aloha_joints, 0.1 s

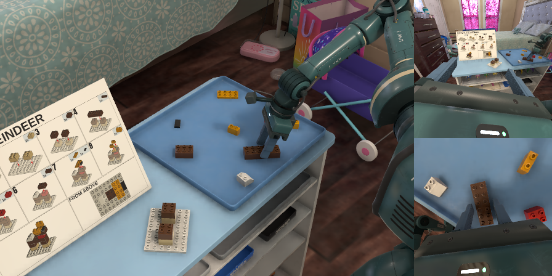R joints 37 102 -64 127 -106 48 28, 331 -409 32, 29 5 -96, 12 -99 -1, 44. L joints -34 50 48 130 129 -51 113, 361 292 266, 63 -78 -7, -77 -59 -24, 110. Torso joints 250. Base. Camera 482 741 1039, 0 -76 -65, -100 -1 2
[-0.589, 0.868, 0.837, 2.277, 2.249, -0.888, 1.975, 1.00, 0.645, 1.777, -1.110, 2.223, -1.858, 0.838, 0.482, 0.40, 0.250, 0.000, 0.000, 0.000]

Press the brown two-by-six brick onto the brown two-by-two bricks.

[-0.589, 0.867, 0.837, 2.277, 2.249, -0.888, 1.975, 1.00, 0.637, 1.764, -1.118, 2.214, -1.879, 0.829, 0.492, 0.40, 0.250, 0.000, 0.000, 0.000]
